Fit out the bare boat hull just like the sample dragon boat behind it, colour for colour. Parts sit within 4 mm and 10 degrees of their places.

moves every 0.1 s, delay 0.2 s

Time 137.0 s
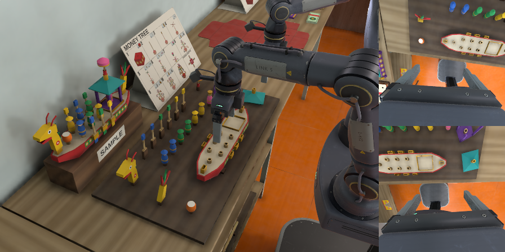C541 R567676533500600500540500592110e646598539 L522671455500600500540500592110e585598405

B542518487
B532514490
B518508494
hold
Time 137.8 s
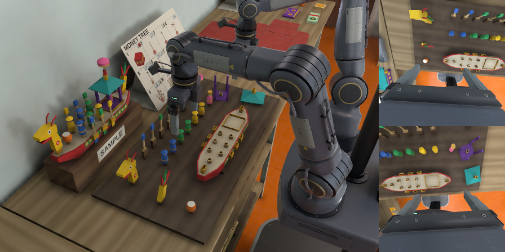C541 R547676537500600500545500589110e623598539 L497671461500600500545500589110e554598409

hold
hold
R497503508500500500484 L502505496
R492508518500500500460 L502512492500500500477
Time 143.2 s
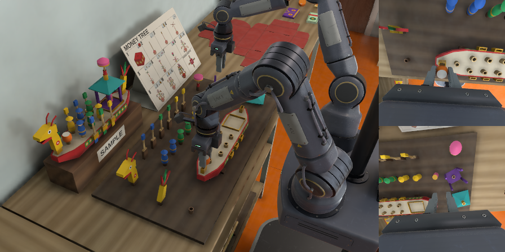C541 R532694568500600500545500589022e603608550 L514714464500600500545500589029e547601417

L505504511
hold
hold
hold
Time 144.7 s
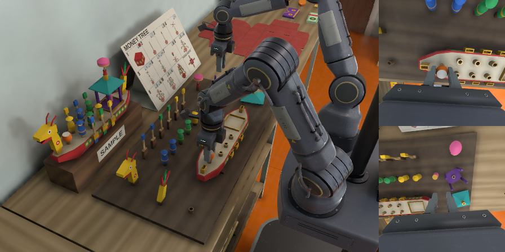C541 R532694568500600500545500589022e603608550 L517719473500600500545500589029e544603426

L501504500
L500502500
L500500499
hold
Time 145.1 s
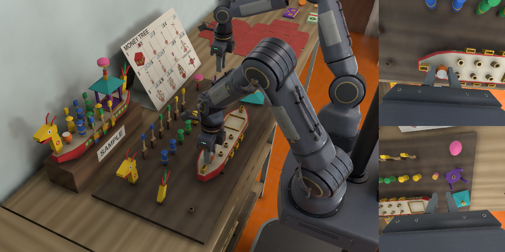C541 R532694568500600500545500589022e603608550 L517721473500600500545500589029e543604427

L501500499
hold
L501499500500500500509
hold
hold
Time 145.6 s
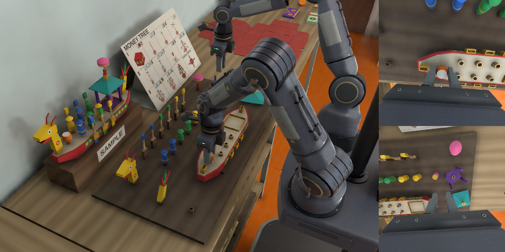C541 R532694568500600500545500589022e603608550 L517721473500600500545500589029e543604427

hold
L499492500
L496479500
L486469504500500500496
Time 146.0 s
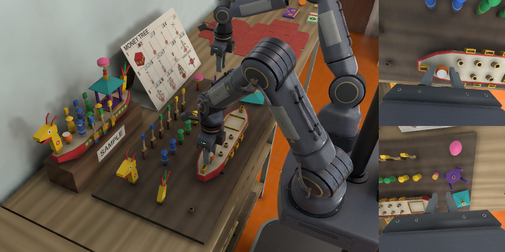C541 R532694568500600500545500589022e603608550 L517721473500600500545500589038e543604427

L473467508
L460476511500500500489
L453489514
L449498515500500500484
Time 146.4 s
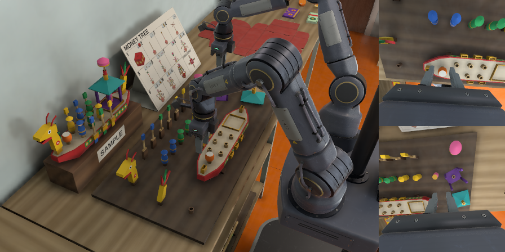C541 R532694568500600500545500589022e603608550 L509709476500600500545500589038e545602424

L448500515
L449500515
L449500515
L450501515500500501500
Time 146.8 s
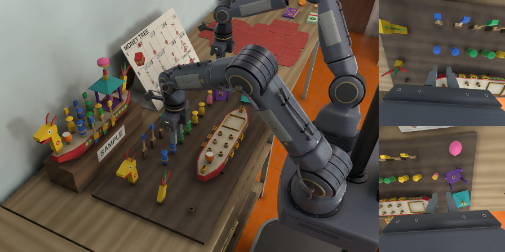C541 R532694568500600500545500589022e603608550 L487707482501600500545499589022e535610430

L452501514
L462501511
L475501507
L487500504
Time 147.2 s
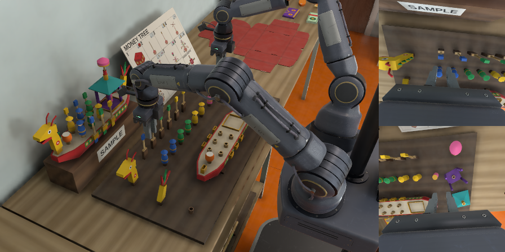C541 R532694568500600500545500589022e603608550 L467708489501600500545500589022e524623439

L495500501
hold
hold
L501499499
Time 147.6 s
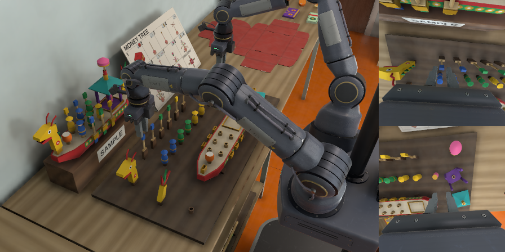C541 R532694568500600500545500589022e604608550 L461709491500600500545500589022e521629443

hold
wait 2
L502508499
L503516499
L502517499
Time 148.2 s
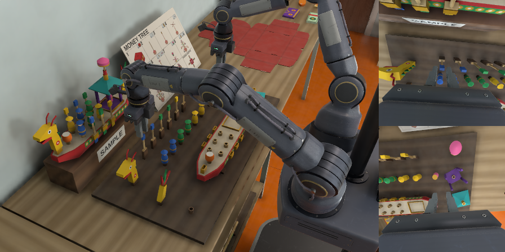C541 R532694568500600500545500589022e603608550 L461709491500600500545500589022e521629443

L501511499
hold
hold
hold
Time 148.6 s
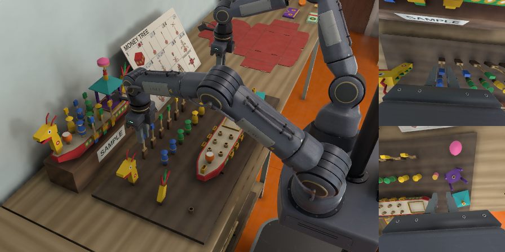C541 R532694568500600500545500589022e603608550 L462715490500600500545500589022e520630443

L501499500500500500488
hold
hold
hold
hold
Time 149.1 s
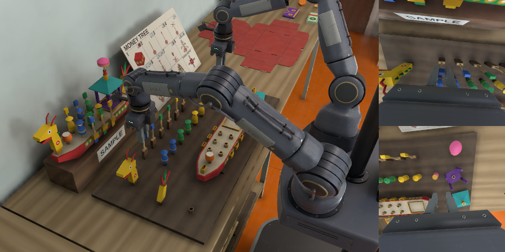C541 R532694568500600500545500589022e603608550 L462715490500600500545500589014e520630443

hold
L501497499
L501492499
L501482499
L501471499
L508466499
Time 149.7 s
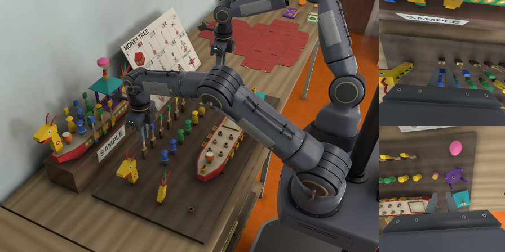C541 R532694568500600500545500589022e603608550 L462714490500600500545500589013e520630443

L521466498
L535473496
L547484494
L554493494
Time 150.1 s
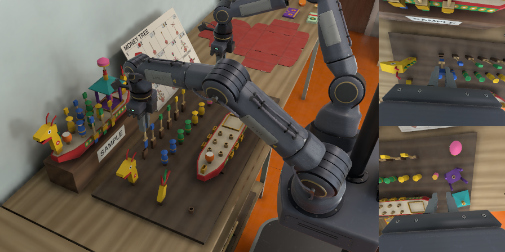C541 R532694568500600500545500589022e603608550 L465701490500600500545500589013e524623441

L556497495e524475481
L556499495
L556500494
L557499494500500499500
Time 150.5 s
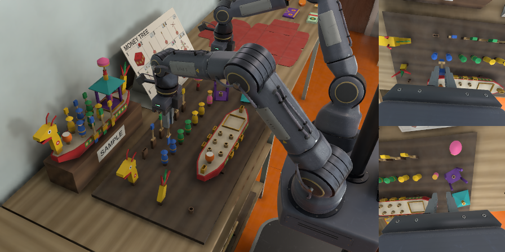C541 R532694568500600500545500589022e603608550 L487697488499600500545500589013e536610433

L556499494
L556500495
L555500494
L554503494
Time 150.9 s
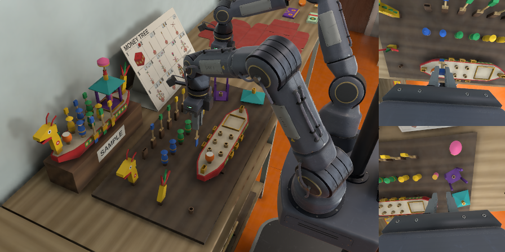C541 R532694568500600500545500589022e603608550 L510697485500600500545500589013e546602426

L548508495
L535511496
L519510498
L507506499500500499500
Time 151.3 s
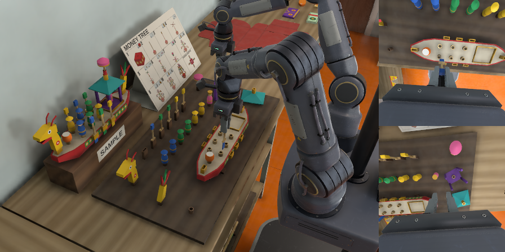C541 R532694568500600500545500589022e603608550 L532699483500600500545500589013e555597421

hold
hold
hold
hold
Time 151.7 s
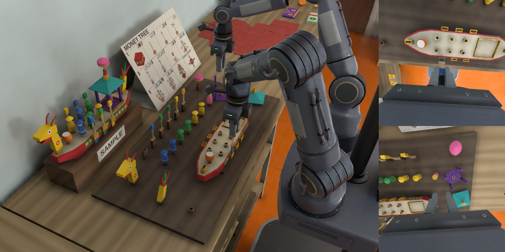C541 R532694568500600500545500589022e603608550 L537702482501600500545500589013e555597422

hold
L500500500
L500502500
L500504499500501500500
L500505499
L501505499
L501505499
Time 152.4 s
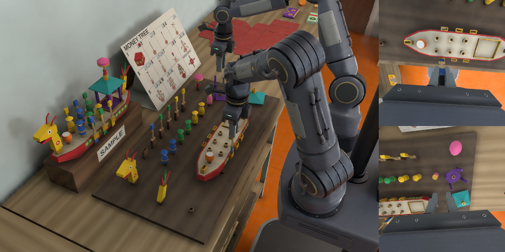C541 R532694568500600500545500589022e603608550 L537703483501600500545500589013e555597422

L501505499
L501505499
L501505499
L500505499
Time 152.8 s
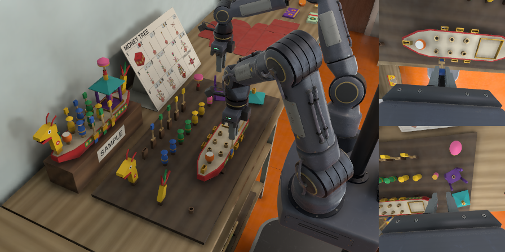C541 R532694568500600500545500589022e603608550 L537705483501600500546500589013e554598424

L500505499
L501505500
L501505500
L501505499
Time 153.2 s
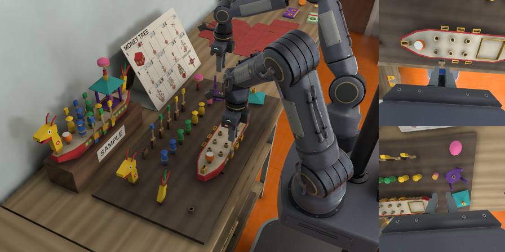C541 R532694568500600500545500589022e603608550 L536708483501600500546500589013e553598425

L501505499
L501506499
L500505499
L500504499
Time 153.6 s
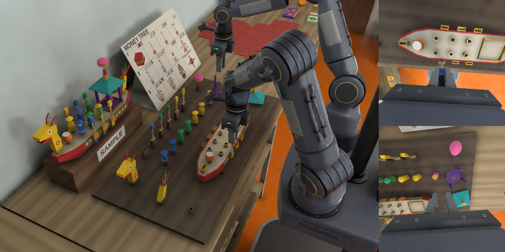C541 R532694568500600500545500589022e603608550 L537710483501600500546500589013e552599427

L501503499
L501501499
hold
hold
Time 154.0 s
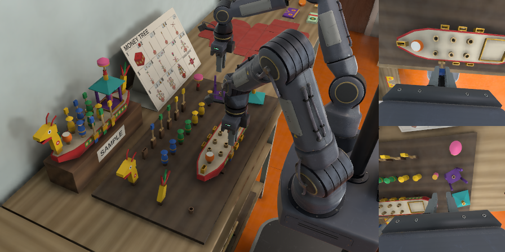C541 R532694568500600500545500589022e603608550 L537712483501600500546500589013e551599428

hold
hold
L501500499
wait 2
L501500499500500500510
L501500499500500500509
hold
L500500499
L500493499
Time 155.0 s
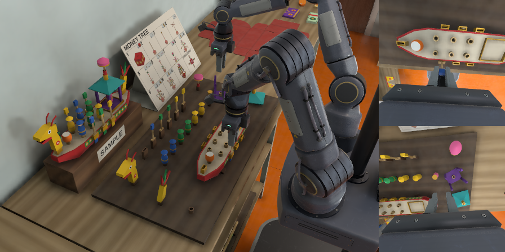C541 R532694568500600500545500589022e603608550 L537712482501600500546500589023e552599428

L499481500
L492475505
L480479511
L466488518
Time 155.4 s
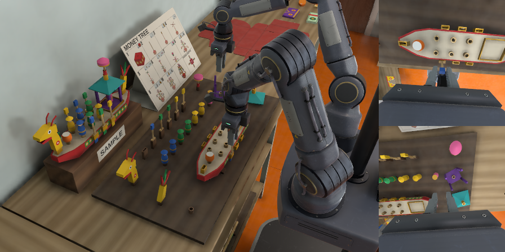C541 R532694568500600500545500589022e603608550 L536709482501600500546500589022e553599426

L456495524
L453499526
L451502526
L451504526
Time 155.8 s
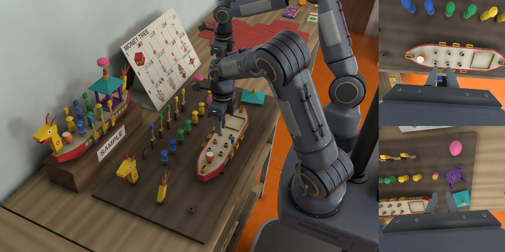C541 R532694568500600500545500589022e603608550 L524703490501600500546500589022e548601429

L452505526
L450506527
L451508527
L451508526
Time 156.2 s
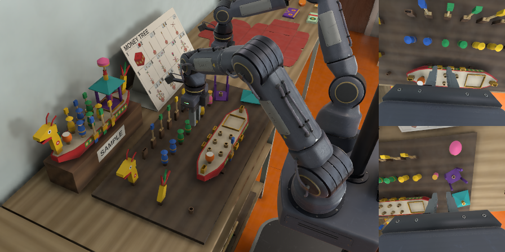C541 R532694568500600500545500589022e603608550 L503704501501600499546500589022e538610441

L454506524501500502500
L463504520
L474503514
L487501507
